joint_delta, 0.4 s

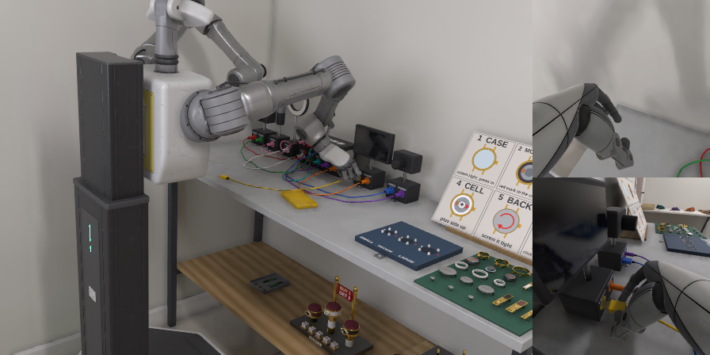R joints 102 22 -117 72 -102 81 -5, 720 -112 29, 52 -2 -86, -4 -100 0, 5, tips 17 36 122, 20 66 123, 7 49 67, -11 47 60. L joints 120 58 -122 124 -84 100 36, 453 322 193, 44 37 -82, 65 -76 1, 17, tips 16 -28 123, 17 -74 124, 7 -47 80, -11 -43 71. Torso joints 634. Base. Camera -717 -1392 655, 60 73 -32, 78 -62 6

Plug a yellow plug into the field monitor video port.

R494501503478506495474495t501515493i502484493m500500500r500499501 L500500500499500500499499t501500500i500500500m500500500r500500499 B500500500
